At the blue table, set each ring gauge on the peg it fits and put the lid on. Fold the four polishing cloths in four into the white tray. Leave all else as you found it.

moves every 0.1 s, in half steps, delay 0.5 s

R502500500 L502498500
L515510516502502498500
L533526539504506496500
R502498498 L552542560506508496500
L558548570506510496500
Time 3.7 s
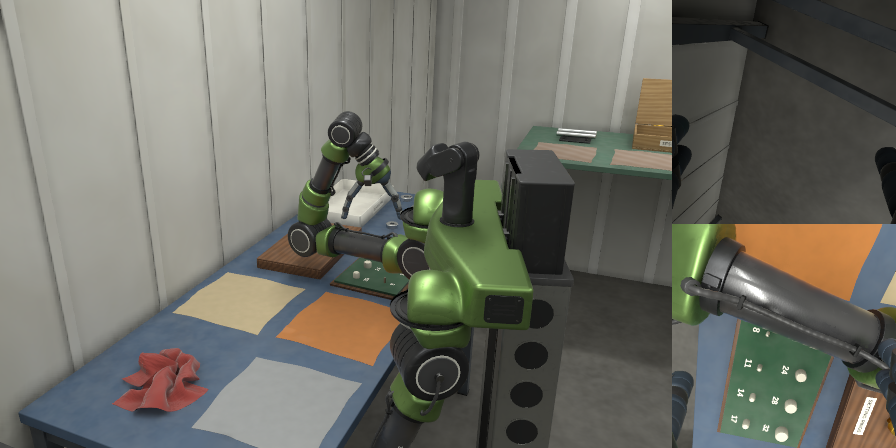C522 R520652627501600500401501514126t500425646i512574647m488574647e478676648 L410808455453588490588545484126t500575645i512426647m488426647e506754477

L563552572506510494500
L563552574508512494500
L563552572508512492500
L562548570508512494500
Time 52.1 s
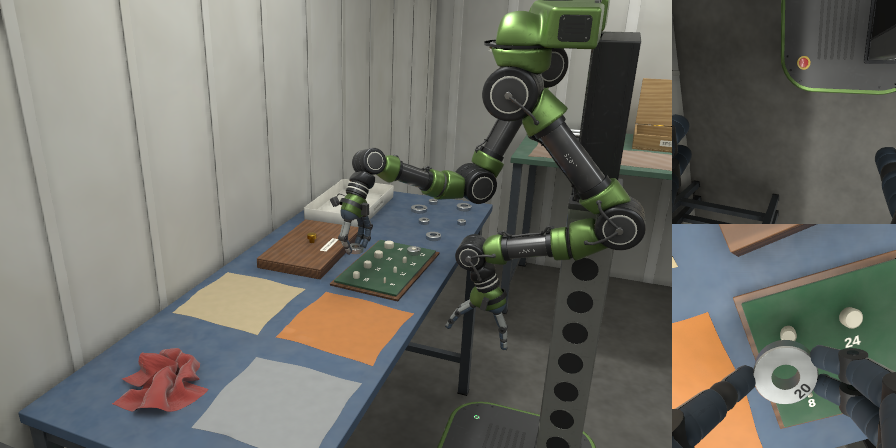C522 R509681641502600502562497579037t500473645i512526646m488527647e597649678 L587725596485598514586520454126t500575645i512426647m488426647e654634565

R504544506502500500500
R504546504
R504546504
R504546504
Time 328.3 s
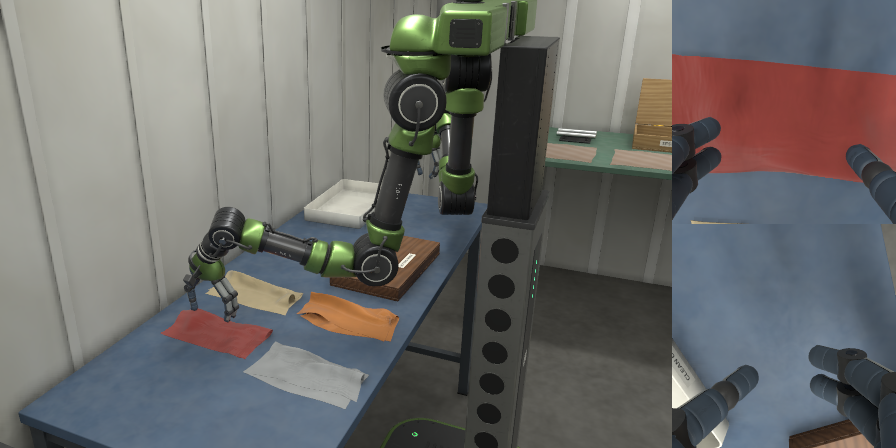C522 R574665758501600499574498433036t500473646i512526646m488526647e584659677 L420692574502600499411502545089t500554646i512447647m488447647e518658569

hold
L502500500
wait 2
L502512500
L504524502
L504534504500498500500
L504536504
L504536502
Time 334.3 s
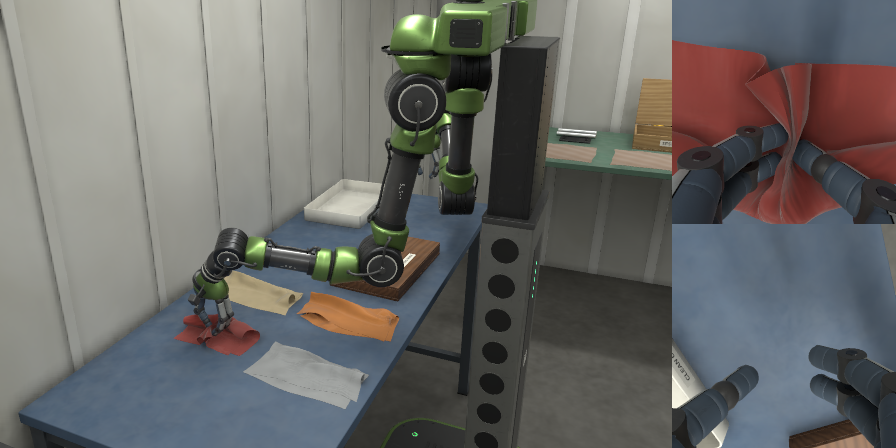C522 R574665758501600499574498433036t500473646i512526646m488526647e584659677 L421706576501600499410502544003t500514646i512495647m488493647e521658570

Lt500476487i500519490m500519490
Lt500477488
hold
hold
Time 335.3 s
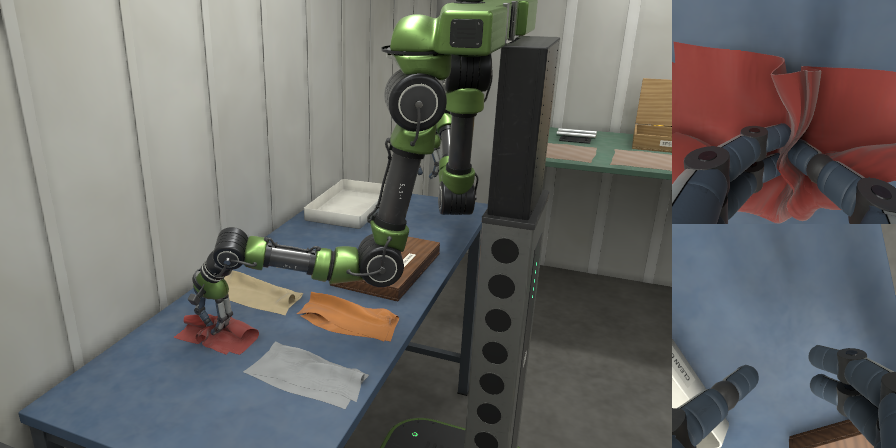C522 R574665758501600499574498433036t500473646i512526646m488526647e584659677 L421706576501600499410502544000t500511646i512497647m488496647e521658570

L502476498
L500478498
L500484498
hold
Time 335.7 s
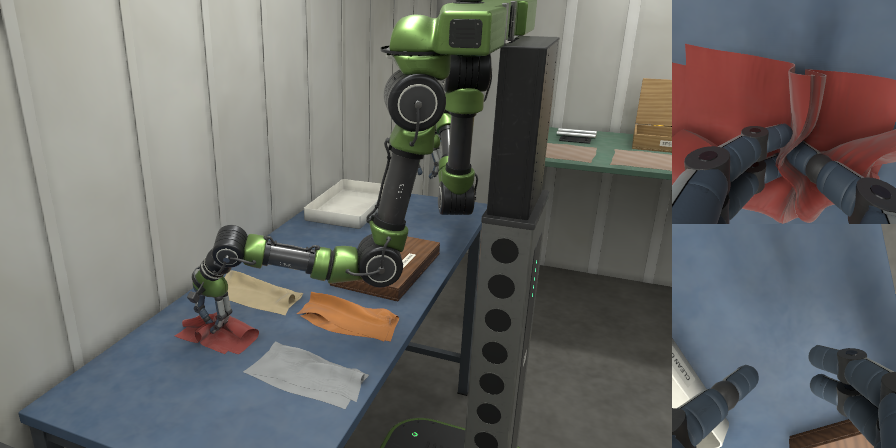C522 R574665758501600499574498433036t500473646i512526646m488526647e584659677 L420704576502600499410502544000t500510645i512498647m488498646e521658570

hold
hold
L502490500
L502480500
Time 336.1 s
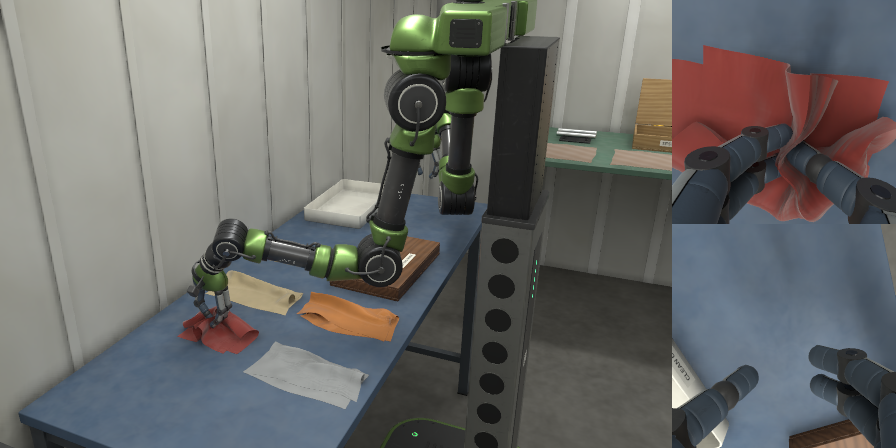C522 R574665758501600499574498433036t500473646i512526646m488526647e584659677 L421700576501600499410502544000t500510645i512498647m488498646e521658570

L502472500
L502470498
L502470498
L500472498
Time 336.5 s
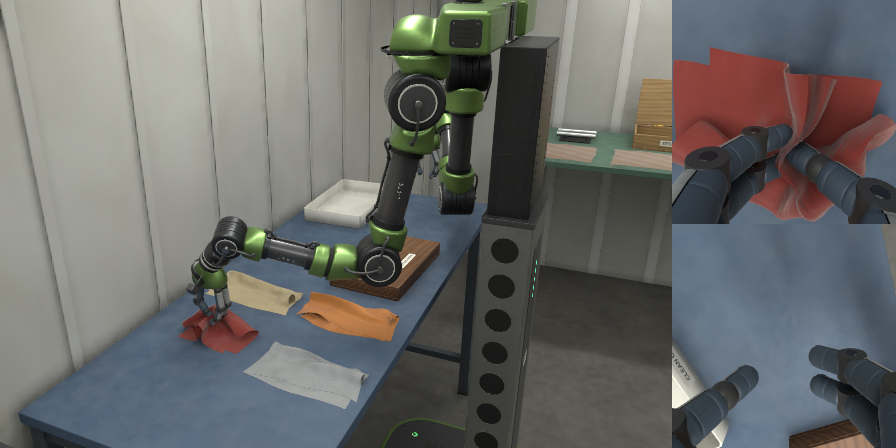C522 R574665758501600499574498433036t500473646i512526646m488526647e584659677 L420699576501600499410502544000t500510645i512498647m488498646e520658570

L502480498
hold
hold
hold
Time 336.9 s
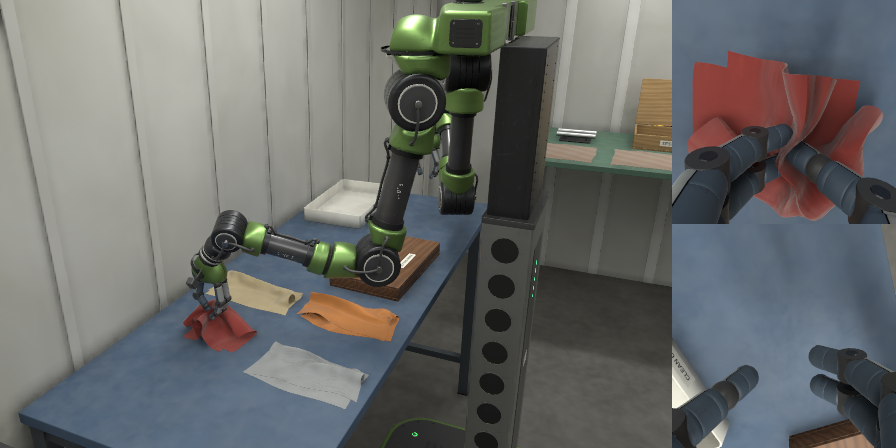C522 R574665758501600499574498433036t500473646i512526646m488526647e584659677 L421694576501600499410502544000t500510645i512498647m488498646e520658570

hold
L502484500
L500468500
L500454500
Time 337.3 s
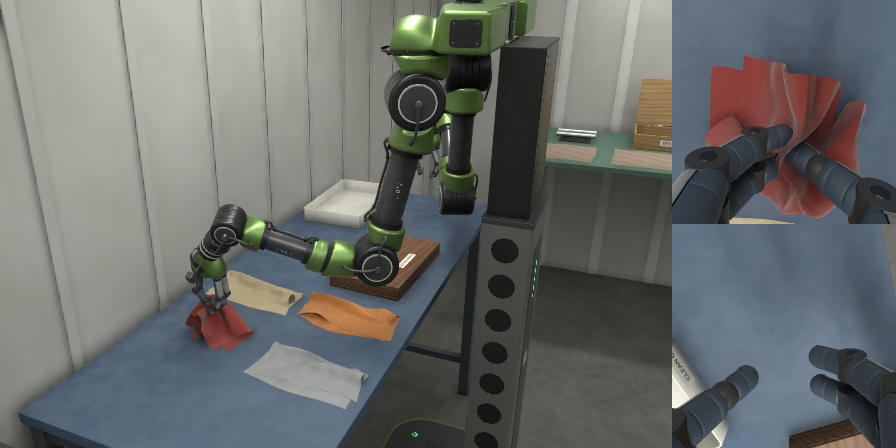C522 R574665758501600499574498433036t500473646i512526646m488526647e584659677 L421691576501600499410502544000t500510645i512498647m488498646e519658570

L500452500
L502452500
L502452498
L502452498
L502454498
L502468500
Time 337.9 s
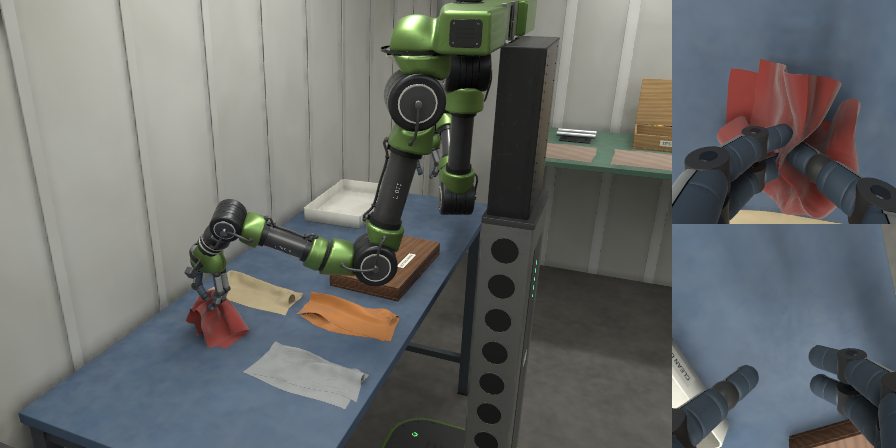C522 R574665758501600499574498433036t500473646i512526646m488526647e584659677 L420687576501600499410502544000t500510645i512498647m488498646e518658570

hold
hold
L502498498
hold
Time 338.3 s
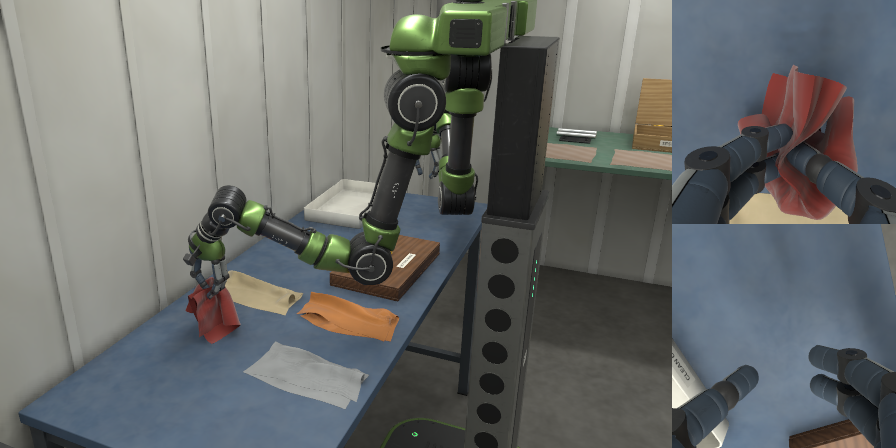C522 R574665758501600499574498433036t500473646i512526646m488526647e584659677 L420679576501600499410502544000t500510645i512498647m488498646e515657569

hold
hold
hold
hold
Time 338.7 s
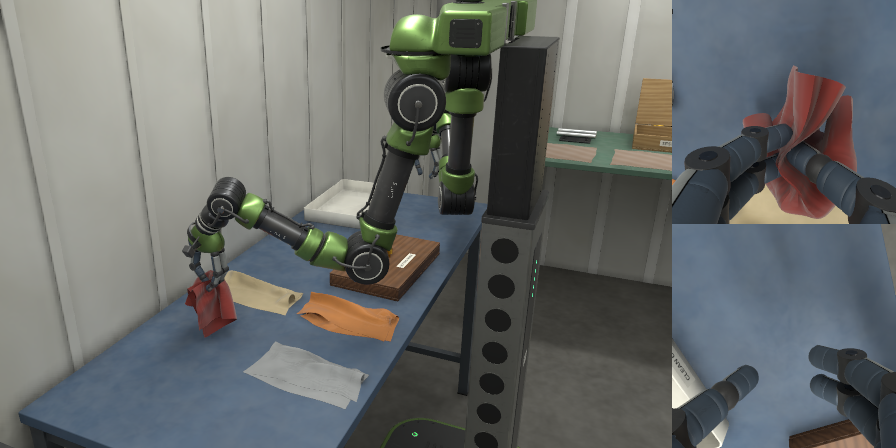C522 R574665758501600499574498433036t500473646i512526646m488526647e584659677 L421675576501600499410502544000t500510645i512498647m488498646e513656569

hold
hold
hold
hold
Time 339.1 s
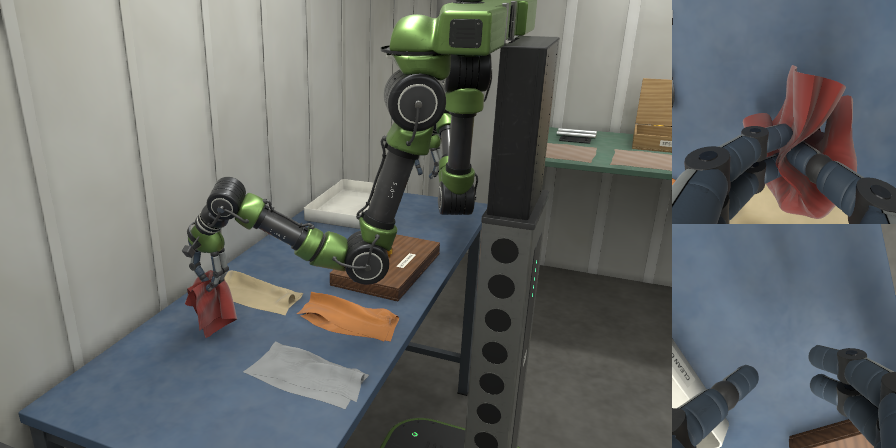C522 R574665758501600499574498433036t500473646i512526646m488526647e584659677 L421675576501600499410502544000t500510645i512498647m488498646e513656569

L502498504500502500500
L509494526500514500500
L518488553500528500500
L524484571500538500500
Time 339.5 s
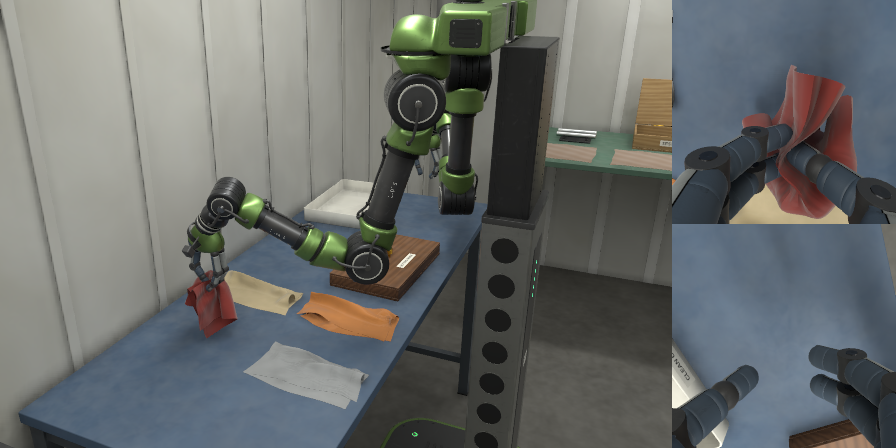C522 R574665758501600499574498433036t500473646i512526646m488526647e584659677 L421675576501600499410502544000t500510645i512498647m488498646e513656569

L529484579502542500500
L529484579502542500500
L529484579502544500500
L529484579500544500500
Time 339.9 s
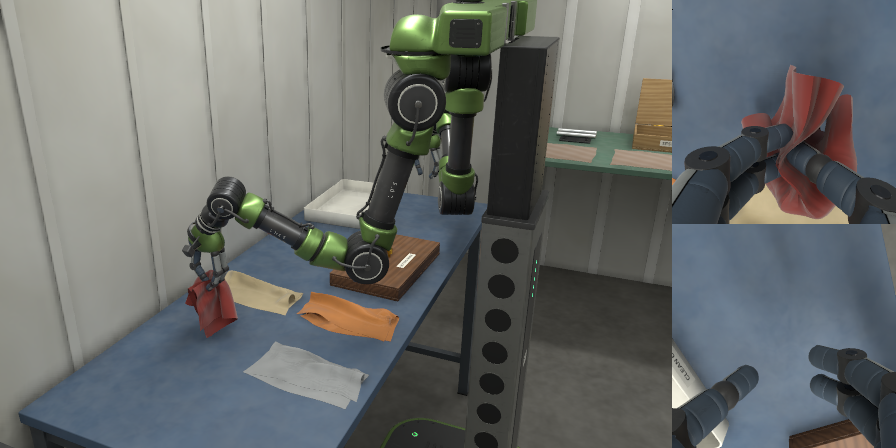C522 R574665757501600499574498433036t500473646i512526646m488526647e584659677 L421675577502600499411502546000t500510645i512498647m488498646e513656570

L527484579500544500500
L529486581502542500500
L531488583502542500500
L535492585502542500500
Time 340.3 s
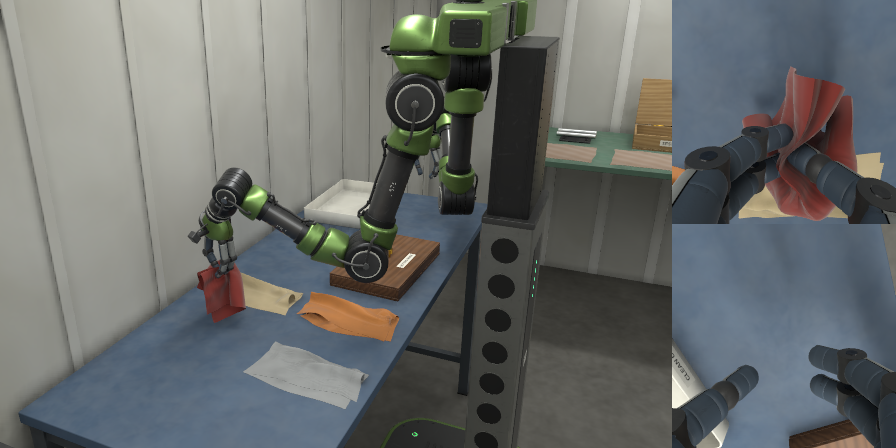C522 R574665758501600499574498433036t500473646i512526646m488526647e584659677 L425672590501600499424502566000t500510645i512498647m488498646e514657572

L539494587502542500500
L541498589500542498500
L541500591500542498500
L541502591500542500500
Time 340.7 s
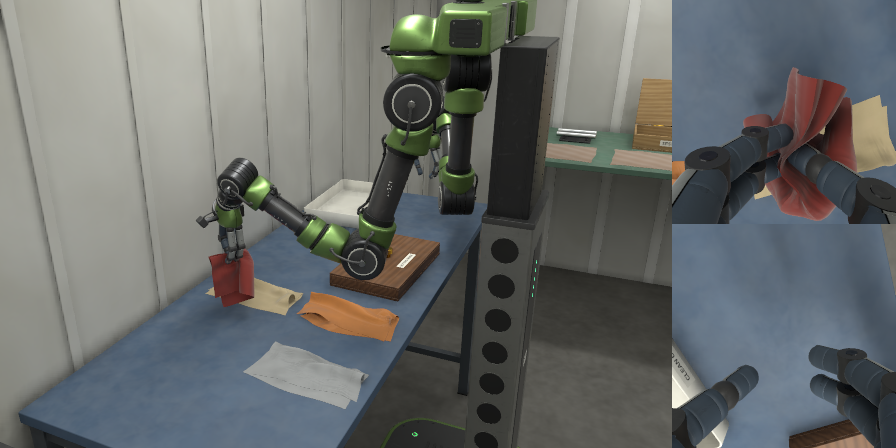C522 R574665758501600499574498433036t500473646i512526646m488526647e584659677 L430670604501600498444502583000t500510645i512498647m488498646e513656575

L541502589502542500500
L543500589502542500500
L541500589502542498500
L543500591502542498500
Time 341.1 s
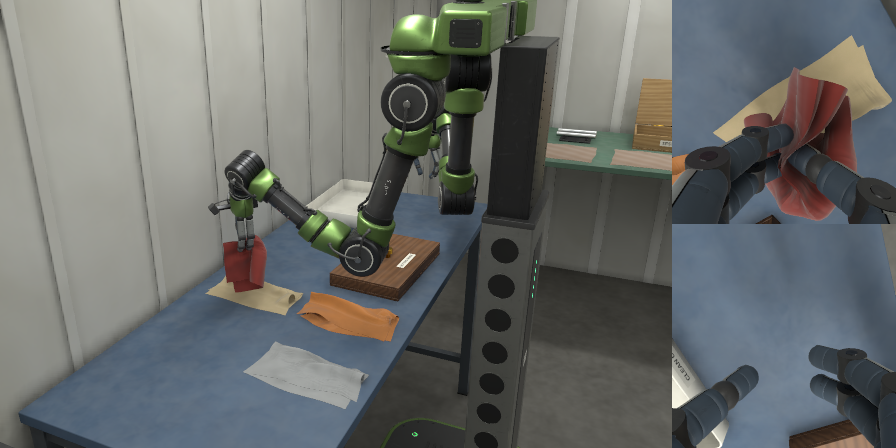C522 R574665758501600499574498433036t500473646i512526646m488526647e584659677 L436669619500600498467502594000t500510645i512498647m488498646e513656579

L541500591502542500500
L541500591502542500500
L543500589502542500500
L543500589502542500500
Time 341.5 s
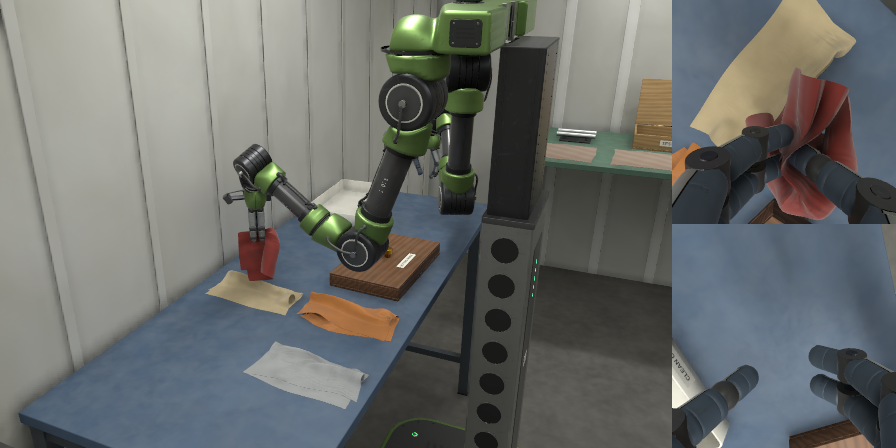C522 R574665758501600499574498433036t500473646i512526646m488526647e584659677 L443670635500600498492502600000t500510645i512498647m488498646e512655583

L541500585500540500500
L528500559500528500500
L515500529
hold
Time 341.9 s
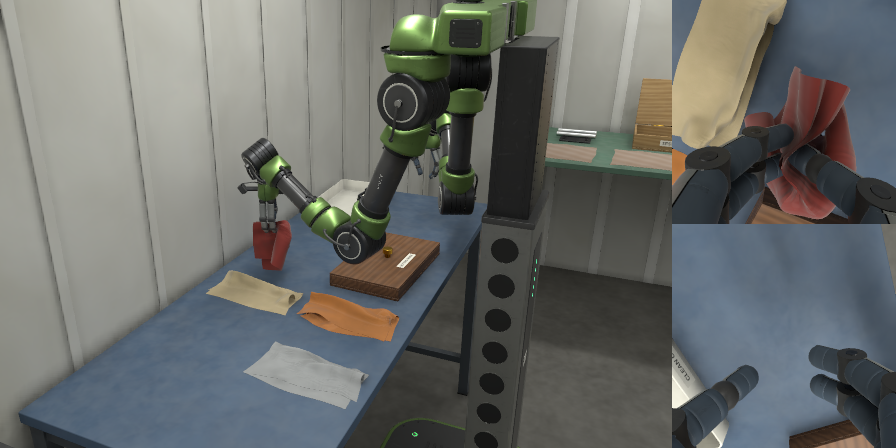C522 R574665758501600499574498433036t500473646i512526646m488526647e584659677 L450670651500600498517502599000t500510645i512498647m488498646e510653590

hold
L500498494502500500500
hold
hold
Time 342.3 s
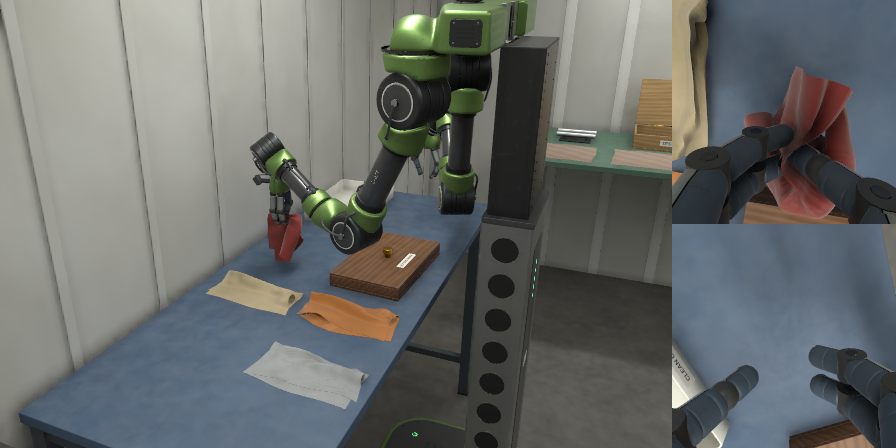C522 R574665758501600499574498433036t500473646i512526646m488526647e584659677 L457670666499600498539502592000t500510645i512498647m488498646e508651597

hold
hold
hold
hold
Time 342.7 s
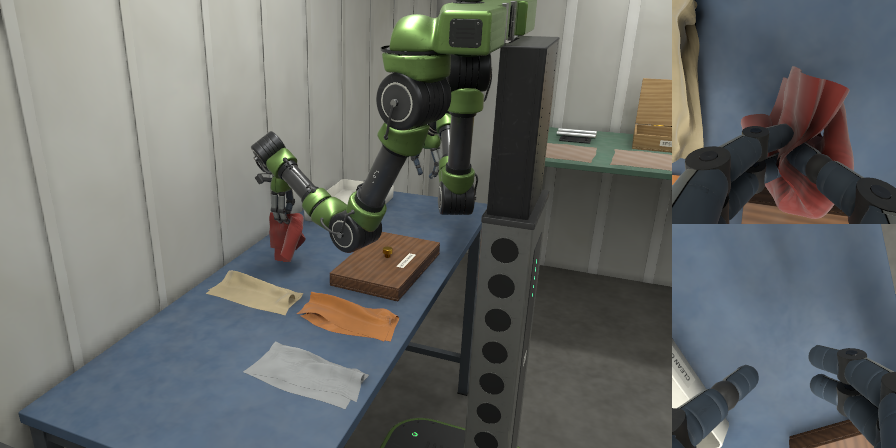C522 R574665758501600499574498433036t500473646i512526646m488526647e584659677 L458670667499600498541502591000t500510645i512498647m488498646e508650598

hold
hold
hold
hold
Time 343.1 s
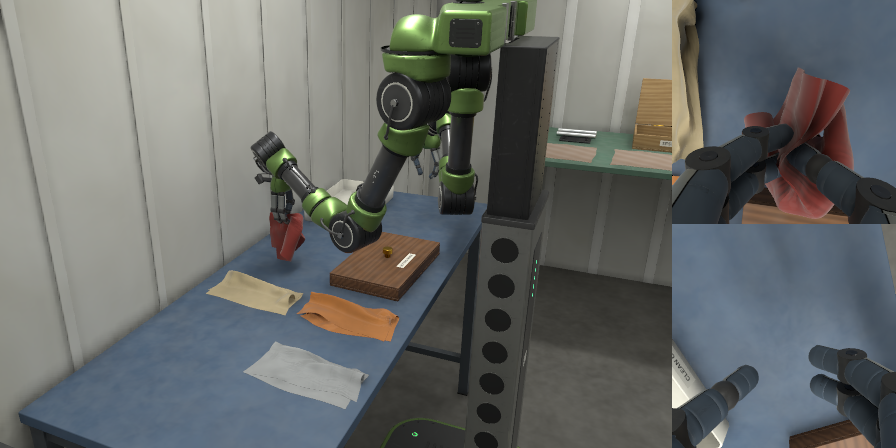C522 R574665758501600498574498433036t500473646i512526646m488526647e584659677 L458670667499600499541502591000t500510645i512498647m488498646e508650598

hold
B500499500
B500494500
B501486500
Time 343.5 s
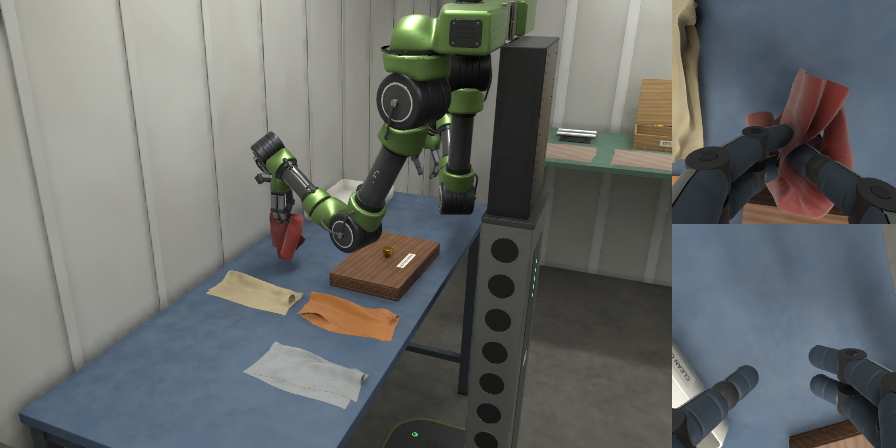C522 R574665758501600499574498433036t500473646i512526646m488526647e584659677 L458670667499600499541502591000t500510645i512498647m488498646e508650598

B502476500
B503466500
B503458500
B503451500
